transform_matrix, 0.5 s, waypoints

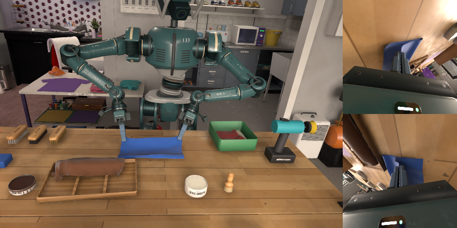R 446 -214 46, 53 20 -82, -83 -6 -55, 2. L 414 38 44, 52 -38 -77, 84 6 54, 2. Base. Camera 1352 -60 604, -90 5 -43, 3 100 6
right matrix: 0.158 -0.834 0.529 0.446 -0.978 -0.057 0.202 -0.214 -0.138 -0.549 -0.825 0.046; gripper: 0.002
left matrix: 0.158 0.838 0.522 0.414 0.925 0.060 -0.375 0.038 -0.346 0.542 -0.766 0.044; gripper: 0.002
base: 0.000 0.000 0.000

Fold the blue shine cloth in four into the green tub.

right matrix: 0.160 -0.824 0.544 0.440 -0.978 -0.057 0.202 -0.215 -0.135 -0.564 -0.815 0.042; gripper: 0.003
left matrix: 0.165 0.826 0.539 0.409 0.928 0.055 -0.368 0.038 -0.334 0.561 -0.758 0.040; gripper: 0.000
